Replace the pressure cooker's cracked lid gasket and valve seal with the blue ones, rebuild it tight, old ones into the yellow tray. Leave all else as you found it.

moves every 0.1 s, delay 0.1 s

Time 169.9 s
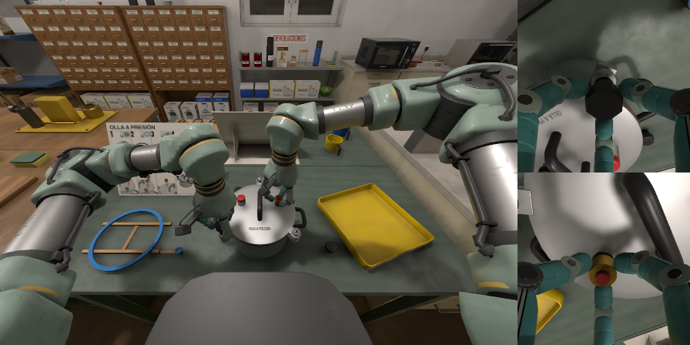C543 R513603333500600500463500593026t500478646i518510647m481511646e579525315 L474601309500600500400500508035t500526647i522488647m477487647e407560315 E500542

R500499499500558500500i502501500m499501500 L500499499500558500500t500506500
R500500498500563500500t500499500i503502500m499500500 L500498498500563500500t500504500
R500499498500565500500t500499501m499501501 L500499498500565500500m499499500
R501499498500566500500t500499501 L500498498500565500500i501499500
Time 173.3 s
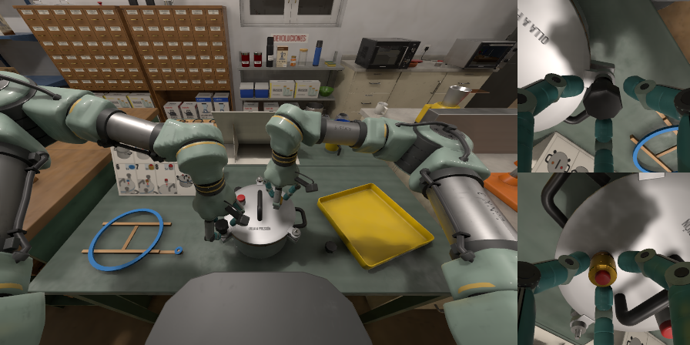C543 R513603333500600500404500473027t500479646i519511646m482511647e582548318 L474601309500600500482500402038t500527647i523487647m476486647e406526310 E500542

R500498499500479500500t500499500i497498500m504498500 L500499499500479500500t500495500i496502500m504503500
R500498499500468500500t500499500i497498501m501500500 L500499499500468500500t500499500i499501500m501501500
R500499499500453500500t500502499i499500500m503499499 L500499499500453500500t500496498i494503497m505503497
R500499499500441500500t500508498i494497497m508496496 L500499499500442500500t500493497i489505495m510506495
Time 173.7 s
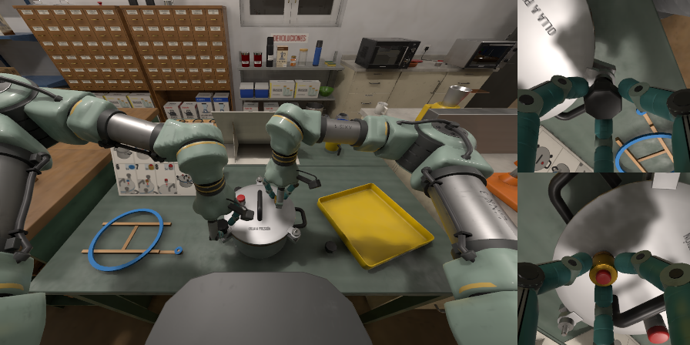C543 R513603333500600500411499455024t500479647i517510647m483510647e582547318 L474601309500600500502500400033t500524647i522488647m478488647e406527310 E500542

R501499499501434500500t500512496i489494494m514492493 L500499499500434500500t500492496i487505494m511507495
R500498499501431500500t500514494i485490491m518490490 L500498499501431500500t500492497
R500498498501431500500 L500498498501430500500i487505494m511507495
R500498498500430500500m517491490 L500498498501430500500t500490496i485506493m512508494
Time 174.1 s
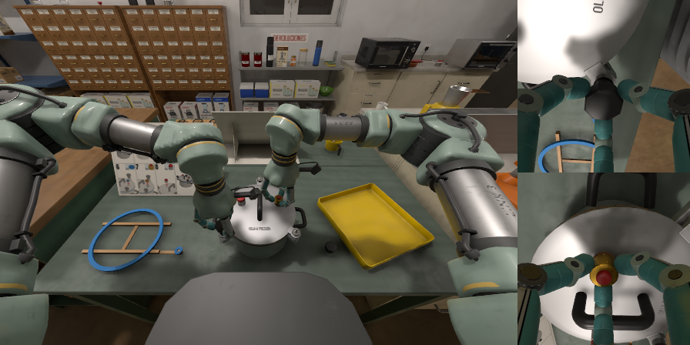C543 R513603333500600500471500404020t500482646i515510646m484508646e582541317 L474601309500600500573500432030t500523646i521490646m480488646e405532311 E500542

R500497498500430500500m517492491 L500498498500430500500t500489495i484506492m514508493
R500497499500430500500 L500498498500430500500i483507492m514509493
R501497499500431500500 L500498498500430500500
R501497499500431501500 L500498498500431500500
